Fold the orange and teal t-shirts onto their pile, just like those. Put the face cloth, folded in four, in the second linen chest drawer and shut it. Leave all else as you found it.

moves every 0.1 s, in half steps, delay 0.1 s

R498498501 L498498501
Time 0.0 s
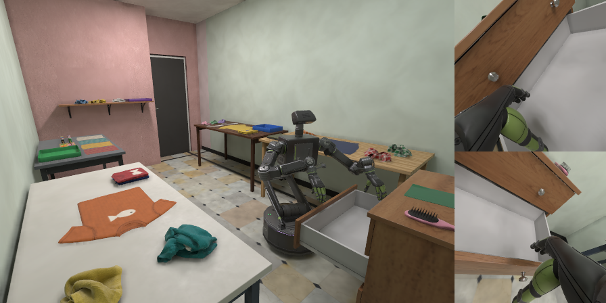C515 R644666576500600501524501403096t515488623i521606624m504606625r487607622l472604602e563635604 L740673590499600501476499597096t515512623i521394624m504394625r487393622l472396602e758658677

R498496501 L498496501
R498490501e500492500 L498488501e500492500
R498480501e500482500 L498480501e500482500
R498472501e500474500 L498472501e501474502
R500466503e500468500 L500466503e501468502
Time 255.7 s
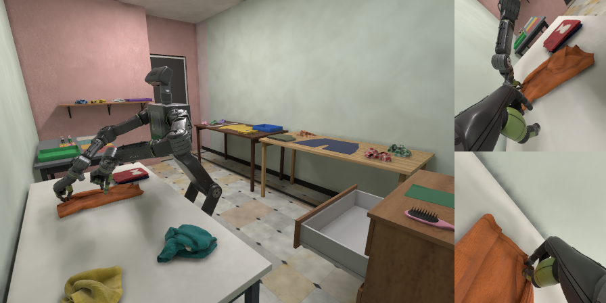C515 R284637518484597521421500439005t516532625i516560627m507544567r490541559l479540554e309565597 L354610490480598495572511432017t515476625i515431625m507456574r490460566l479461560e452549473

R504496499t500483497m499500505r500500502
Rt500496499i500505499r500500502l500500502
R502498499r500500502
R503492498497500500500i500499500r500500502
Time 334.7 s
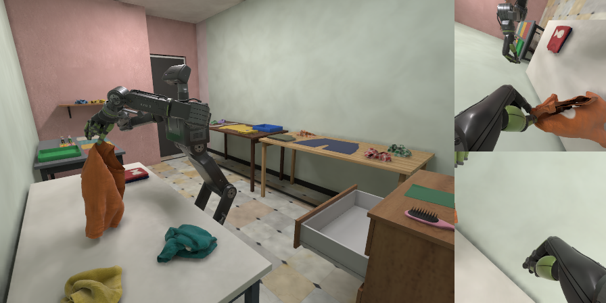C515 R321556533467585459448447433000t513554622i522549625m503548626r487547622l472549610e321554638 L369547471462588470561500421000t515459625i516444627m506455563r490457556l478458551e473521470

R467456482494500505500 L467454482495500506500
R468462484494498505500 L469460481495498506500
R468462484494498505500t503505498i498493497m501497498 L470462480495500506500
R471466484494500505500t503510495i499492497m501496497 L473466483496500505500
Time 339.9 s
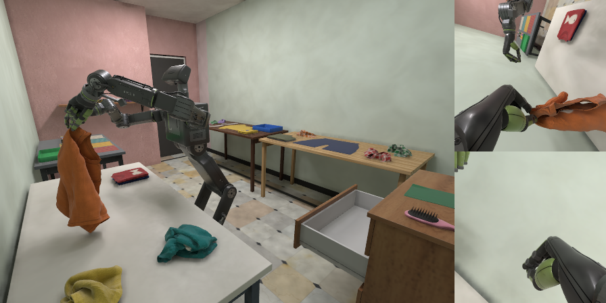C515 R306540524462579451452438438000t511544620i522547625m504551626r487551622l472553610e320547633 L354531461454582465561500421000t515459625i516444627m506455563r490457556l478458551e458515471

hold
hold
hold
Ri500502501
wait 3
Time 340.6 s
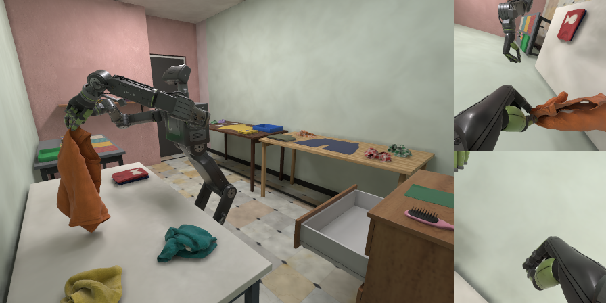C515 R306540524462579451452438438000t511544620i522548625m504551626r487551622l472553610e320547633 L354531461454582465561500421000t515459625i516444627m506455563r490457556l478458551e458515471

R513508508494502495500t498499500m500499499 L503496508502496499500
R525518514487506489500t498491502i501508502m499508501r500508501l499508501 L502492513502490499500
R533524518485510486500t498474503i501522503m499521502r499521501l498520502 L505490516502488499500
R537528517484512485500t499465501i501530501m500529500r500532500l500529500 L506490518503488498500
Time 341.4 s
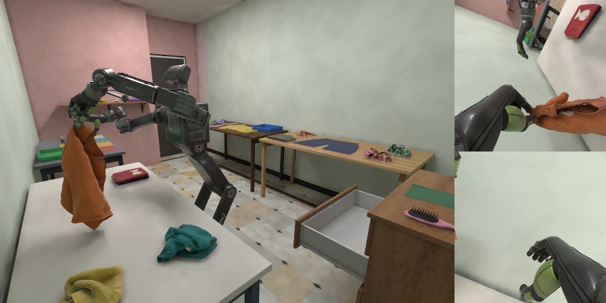C515 R319550528470574440434439457060t511508622i522583627m503582626r488583622l472584610e323558634 L355529466462584462572501431000t515459625i516444627m506455563r490457556l478458551e459512472

R547534510477514479500t502501501 L504488522505482496500
R550536508476514478500 L504488522505482496500
R549534506478516477500 L505486524505482496500
R548534505478516477500t501500500 L507488522505482496500
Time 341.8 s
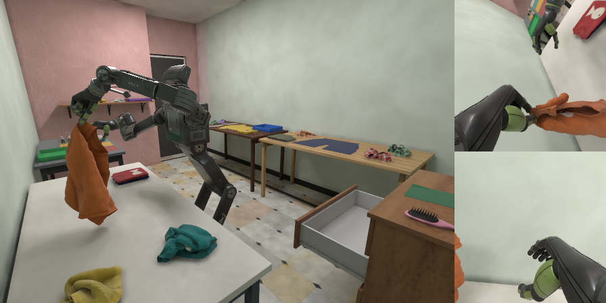C515 R329557530475568431420445475061t513508624i521584626m504584626r487585622l472586610e327570631 L356527470470587461581502441000t515459625i516444627m506455563r490457556l478458551e460508473

R549534499480516475500 L505488524505482496500
R549532496481516474500e534546462 L505488524505482496500
R547532493481516474500t501501501 L504488522503482498500
R547530490481516474500 L504488522504482499500
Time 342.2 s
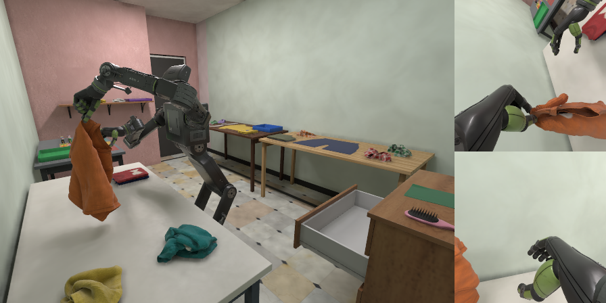C515 R339564529478561424409459493061t514508624i521584626m504584626r487585622l472586610e335581624 L358525475477589461588501452000t515459625i516444627m506455563r490457556l478458551e460504475

R549528489483516473500t501501501 L504488522506482498500
R546526489484514475500 L505488521505482496500
R544524485483514477500t501500500 L505488521503484498500
R541522485485514479500e544526465 L504490519503484498500
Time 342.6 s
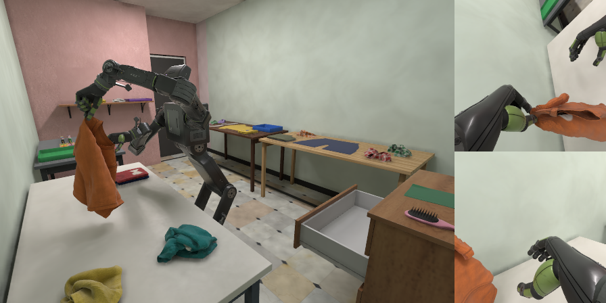C515 R349570526481555419403478508060t514509625i521584626m504584626r487585622l472586610e345591616 L359523478484591461594501465000t515459625i516444627m506455563r490457556l478458551e459500476

R538520484486512481500 L503490518503486498500
R535518484487510482500 L503490518503488498500
R531516485490510483500 L503492518503488498500
R528512487491508484500 L503492515503490498500
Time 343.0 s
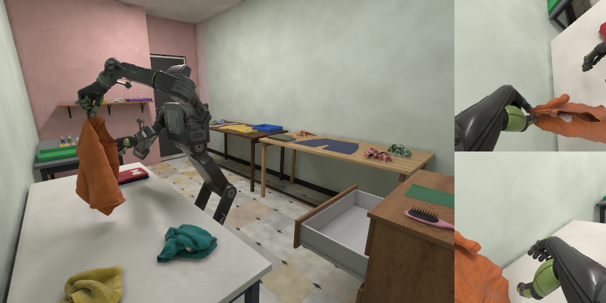C515 R357574521480549415402494519060t515509625i521584626m504584626r487585622l472586610e355596609 L359522482490592463597500474000t515459625i516444627m506455563r490457556l478458551e458497478

R517506493493506490500 L503494510502494499500
hold
hold
hold
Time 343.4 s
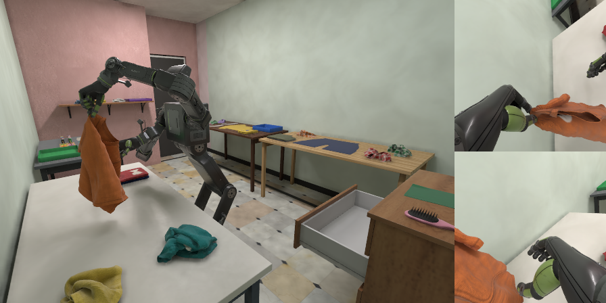C515 R360576520480547414403500523060t515509625i521584626m504584626r487585622l472586610e360599606 L360521483492593463598500478000t515459625i516444627m506455563r490457556l478458551e458496479

hold
hold
hold
hold
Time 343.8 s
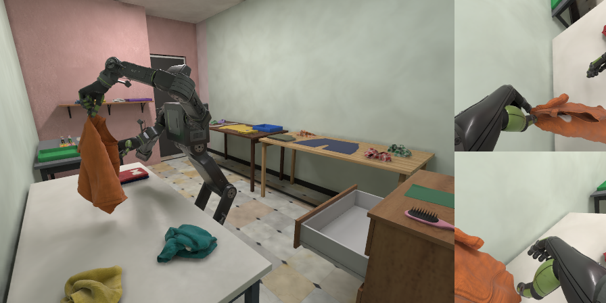C515 R360576520480547414403500523060t515509625i521584626m504584626r487585622l472586610e360599606 L360521483492593463598500478000t515459625i516444627m506455563r490457556l478458551e458496479

hold
hold
hold
hold
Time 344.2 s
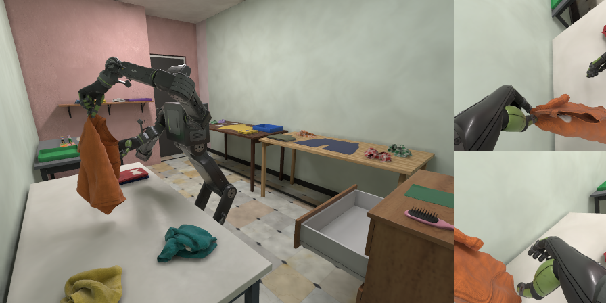C515 R360576520480547414403500522060t515509625i521584626m504584626r487585622l472586610e360599606 L360521483492593463598500478000t515459625i516444627m506455563r490457556l478458551e458496479

hold
hold
hold
hold
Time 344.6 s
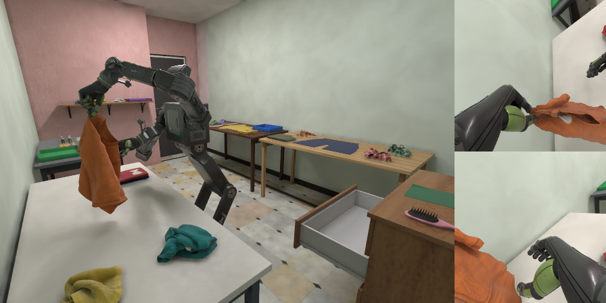C515 R360576520480547414403500523060t515509625i521584626m504584626r487585622l472586610e360599606 L360521483492593463598500478000t515459625i516444627m506455563r490457556l478458551e458496479

hold
hold
hold
hold
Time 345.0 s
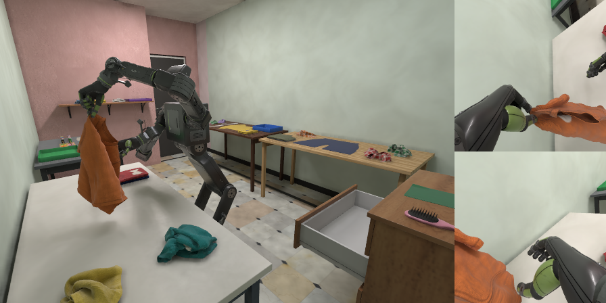C515 R360576520480547414403500523060t515509625i521584626m504584626r487585622l472586610e360599606 L360521483492593463598500478000t515459625i516444627m506455563r490457556l478458551e458496479

hold
hold
hold
hold
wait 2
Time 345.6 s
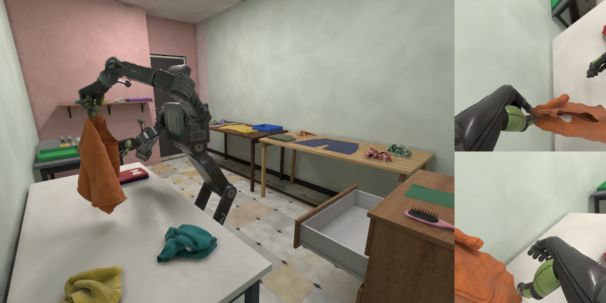C515 R360576520480547414403500523060t515509625i521584626m504584626r487585622l472586610e360599606 L360521483492593463598500478000t515459625i516444627m506455563r490457556l478458551e458496479

hold
hold
hold
hold
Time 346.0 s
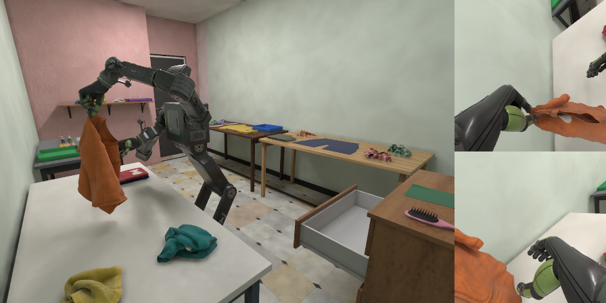C515 R360576520480547414403500522060t515509625i521584626m504584626r487585622l472586610e360599606 L360521483492593463598500478000t515459625i516444627m506455563r490457556l478458551e458496479

hold
hold
R500498500498502501500 L492498506e492492506
R502496496498506501500 L483498507497500500500
R502494493498508501500 L478496507496500501500
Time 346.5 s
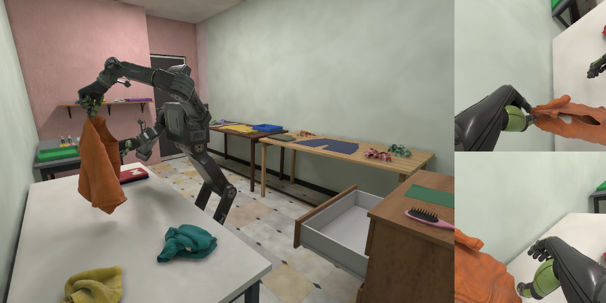C515 R360576519479546414403500524060t515509625i521584626m504584626r487585622l472586610e360599606 L359522483492593463598500478000t515459625i516444627m506455563r490457556l478458551e457495479

R503494490498510501500 L476498508
R503496490497510500500 L473498507496500501500
R503496490497510500500e508492477 L471498508496500501500
R503496490498512501500e501486474 L471498508496500501500
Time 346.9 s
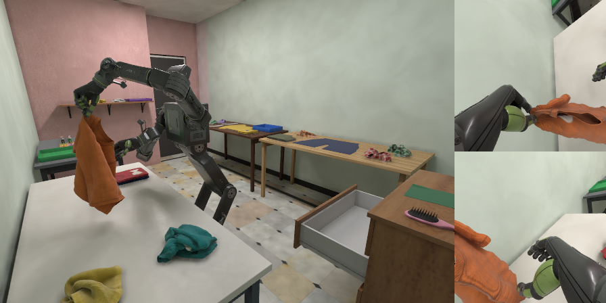C515 R360575517473545415405500531060t515509625i521584626m504584626r487585622l472586610e363598601 L353522484492592461598499478000t515459625i516444627m506455563r490457556l478458551e453494481

R502494489497514502500e502482472 L470498510497500502500
R502494486496512501500e502482472 L469498508495500504500
R503494488497512500500e502484472 L469498508494500502500
R505494489498512501500 L470498510
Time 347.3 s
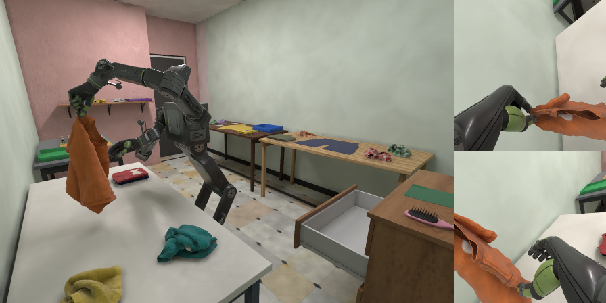C515 R360574513464543417408500539060t515509625i521584626m504584626r487585622l472586610e363595596 L346522485490590458598500478000t515459625i516444627m506455563r490457556l478458551e447493483

R503494490497512502500 L471498508496500501500
R503494490497510502500 L474498509496500501500
R503496490498508501500 L474498509496500501500
R501496492498508501500e519500486 L478498507497500502500
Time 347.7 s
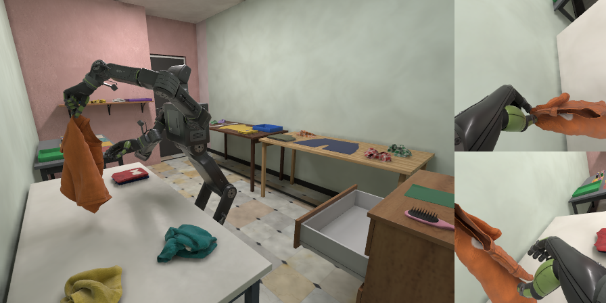C515 R361573511457541420412499547060t515509625i521584626m504584626r487585622l472586610e366593590 L340522486490589456598500478000t515459625i516444627m506455563r490457556l478458551e441493485

R501496494497508500500e522502489 L483498507
L491498504498500501500
hold
R500498503
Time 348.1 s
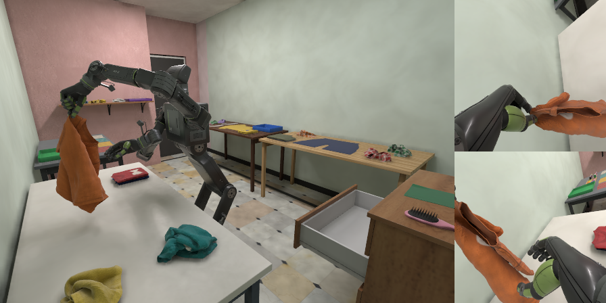C515 R361573509454541421414500551060t515509625i521584626m504584626r487585622l472586610e369593588 L337522486490588454598500478000t515459625i516444627m506455563r490457556l478458551e438492486

hold
hold
hold
hold
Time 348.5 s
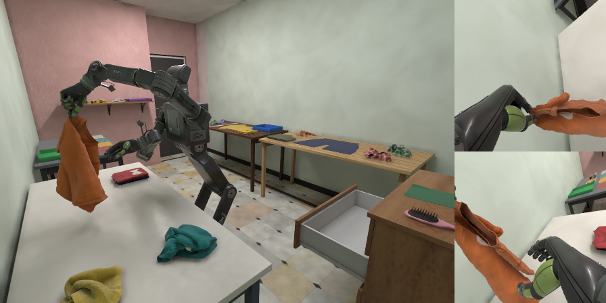C515 R361573509454541421414500551060t515509625i521584626m504584626r487585622l472586610e369593588 L337522486489588454598500478000t515459625i516444627m506455563r490457556l478458551e438492486

hold
hold
hold
hold
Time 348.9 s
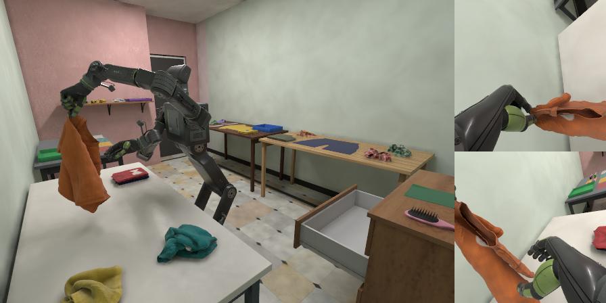C515 R361573509454541421414500551060t515509625i521584626m504584626r487585622l472586610e369593588 L337522486489588454598500478000t515459625i516444627m506455563r490457556l478458551e438492486

hold
hold
hold
hold
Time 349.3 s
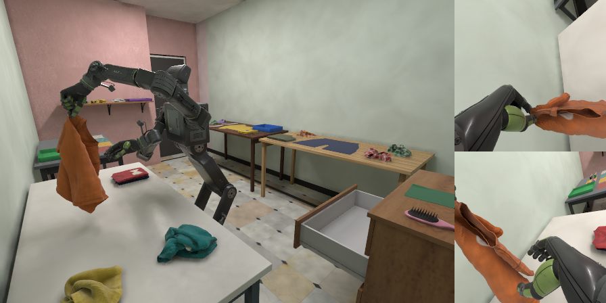C515 R361573509454541421414500551060t515509625i521584626m504584626r487585622l472586610e369593588 L337522486489588454598500478000t515459625i516444627m506455563r490457556l478458551e438492486

hold
hold
hold
hold
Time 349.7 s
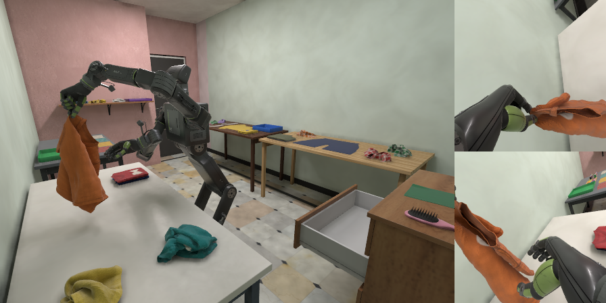C515 R361573509454541421414500551060t515509625i521584626m504584626r487585622l472586610e369593588 L337522486489588454598500478000t515459625i516444627m506455563r490457556l478458551e438492486

hold
hold
hold
hold
R489502495t500504500i500496500m500495500r500495500l500496500e486492498
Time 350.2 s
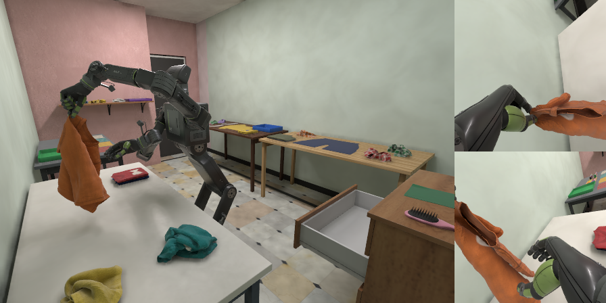C515 R361573509454541421414500551060t515509625i521584626m504584626r487585622l472586610e369593588 L337522486489588454598500478000t515459625i516444627m506455563r490457556l478458551e438492486

R478506487e472484498
R466510480500498500500t500505500i500496500m500495500r500495500e464478499
R462512478t500504500i500495500m500496500r500496500l500497499e463476500
R461512477500498500500t500500499i500499500m500499500e464474499
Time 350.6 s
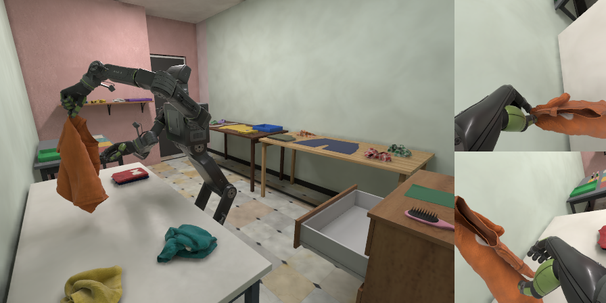C515 R355575505454541421413500550051t515514625i521580626m504579626r487579622l472582610e364590588 L337522486489588454598500478000t515459625i516444627m506455563r490457556l478458551e438493486

R462512476t500509499i500495499m500497499l500498500e467474499
R462512476500498500500t500502500i500499500m500499500e469472498
R461512477500498500500t500507499i500495499m500497499e469472498
R466508480500498500500t500498500i500501500m500501500e470472497
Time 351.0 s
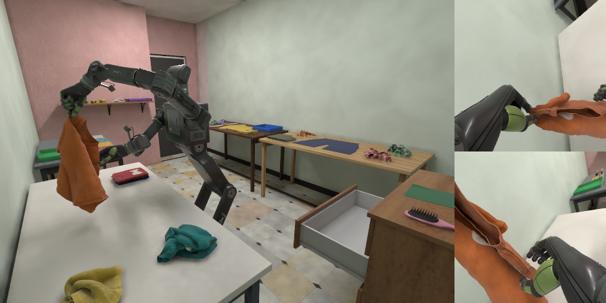C515 R347578499455541420413500549042t515519624i521576625m504576625r487577622l472580609e357584587 L337522486489588454598500478000t515459625i516444627m506455563r490457556l478458551e438492486

R474506484m500501500e476474498
R485502493e486482498
R496500501
hold
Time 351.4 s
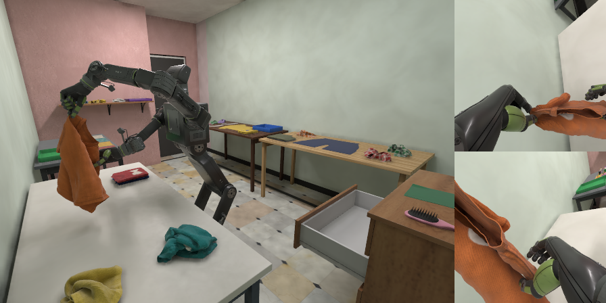C515 R342580496455541420413500549044t515518624i521577625m504577625r487577622l472580609e352579587 L337522486489588454598500478000t515459625i516444627m506455563r490457556l478458551e438492486

hold
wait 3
Rt500504500i500495500m500495500r500495500l500496500
hold
Rt500504500i500495500m500495500r500495500l500496500
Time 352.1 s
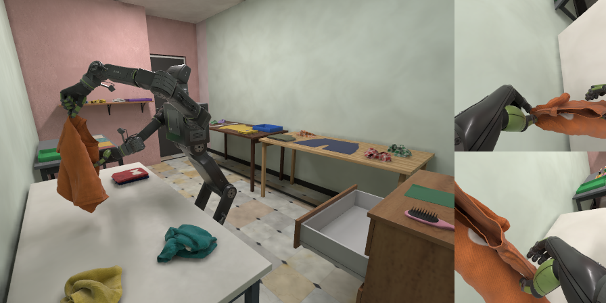C515 R342580496456541420413500549040t515519624i521574625m504574625r487574622l472577609e352579587 L337522486489588454598500478000t515459625i516444627m506455563r490457556l478458551e438492486

Rt500503500i500495500m500495500r500495500l500496500
Rt500503500i500495500m500496500r500495500l500496500
Rt500503500i500495500m500495500r500494500l500496500
Rt500503500i500495500m500495500r500494500l500495500
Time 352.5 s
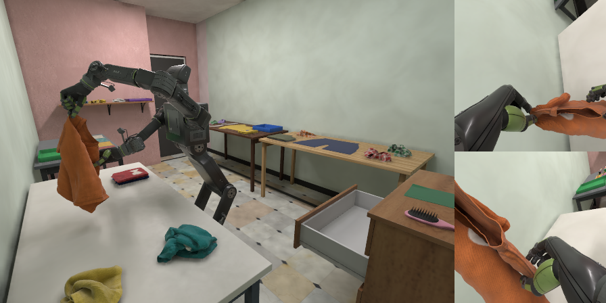C515 R342580496456541420413500549030t515523624i521568625m504568625r487568622l472572609e352579587 L337522486489588454598500478000t515459625i516444627m506455563r490457556l478458551e438492486

Rt500503500i500495500m500495500r500494500l500495500
Rt500503500i500495500m500495500r500494500l500495500
Rt500498500i500495500m500495500r500494500l500494500
Ri500495500m500495500r500494500l500494500
